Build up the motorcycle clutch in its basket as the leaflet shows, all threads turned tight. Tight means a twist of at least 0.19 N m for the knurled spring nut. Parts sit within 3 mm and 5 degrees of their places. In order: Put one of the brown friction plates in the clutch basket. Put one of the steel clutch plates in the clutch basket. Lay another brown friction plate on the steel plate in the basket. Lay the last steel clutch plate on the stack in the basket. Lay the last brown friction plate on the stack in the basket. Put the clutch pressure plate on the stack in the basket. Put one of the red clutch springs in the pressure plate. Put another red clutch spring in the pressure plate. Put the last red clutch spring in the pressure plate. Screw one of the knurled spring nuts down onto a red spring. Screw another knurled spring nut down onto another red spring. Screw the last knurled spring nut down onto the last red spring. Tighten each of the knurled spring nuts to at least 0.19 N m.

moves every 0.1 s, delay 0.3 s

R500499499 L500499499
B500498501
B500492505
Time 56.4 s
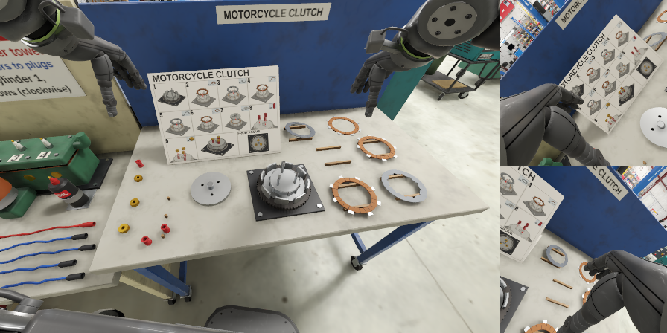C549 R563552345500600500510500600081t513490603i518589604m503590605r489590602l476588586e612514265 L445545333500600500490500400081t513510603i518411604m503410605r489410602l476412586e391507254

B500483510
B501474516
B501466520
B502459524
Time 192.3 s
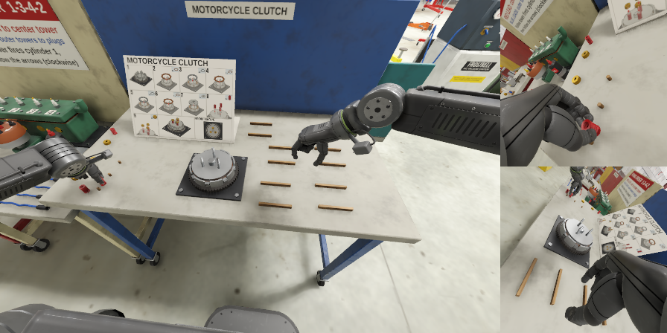C549 R539590336500600501410500543026t513512605i512566605m505537562r492534555l482533550e615537276 L384616341500600500570500429009t513472604i520451606m505450605r492466552l483466546e376554254

L560475512t501485495i498509497m499506497r500500498l500499498
L561476511t501484494r500499498e520467543
L560477511e527457545
L559477511i498510496l500499499e533454544
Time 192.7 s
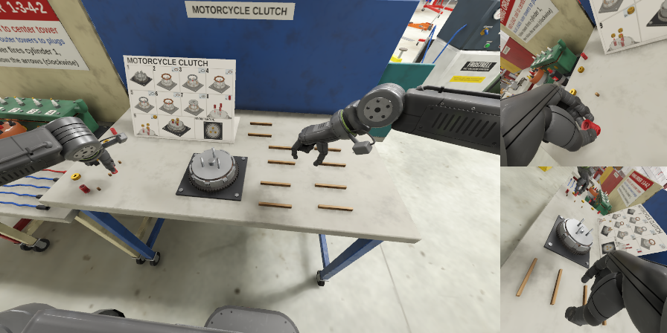C549 R539590336500600501410500543026t513512605i512566605m505537562r492534555l482533550e615537276 L402605345499600500570500429008t513472604i520451605m505451604r492466550l482466544e379548265

L559481511e539457543
L560484511t501485495m500507497r499499499e543463541
L562488512e548468540
L563491512e555468537
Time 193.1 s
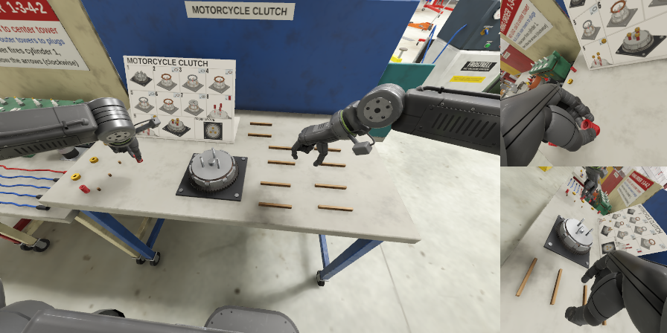C549 R539590336500600501410500543026t513512605i512566605m505537562r492534555l482533550e615537276 L423598350499600500570500429008t513471604i521452605m504450604r492466548l482465543e390533281

L562493512e562466532
L561494511e563471527
L559495511e558483524
L555497510e554490520
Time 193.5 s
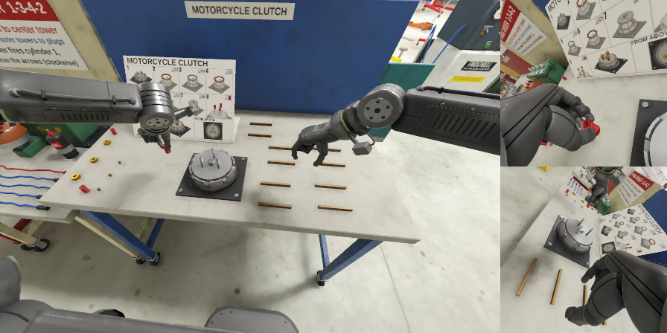C549 R539590335500600501410500543026t513512605i512566605m505537562r492534555l482533550e615537276 L446594354499600500570500429008t513471604i521452605m504450604r491465547l482465543e409521295

L543503508e546494515
L529508505e534499511
L515507502
hold
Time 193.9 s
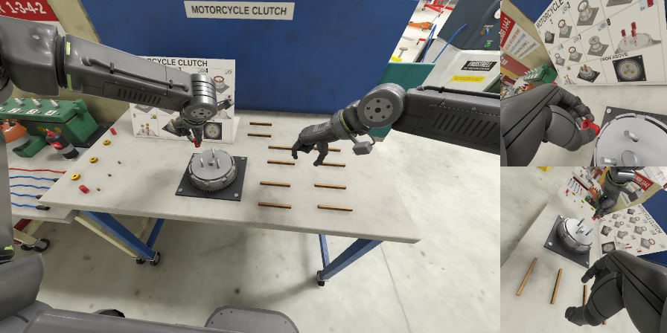C549 R539590335500600501410500543026t513512605i512566605m505537562r492534555l482533550e614537276 L467592359499600499570500429008t513471604i521452605m504450604r491465547l482465543e429515303

hold
hold
hold
hold
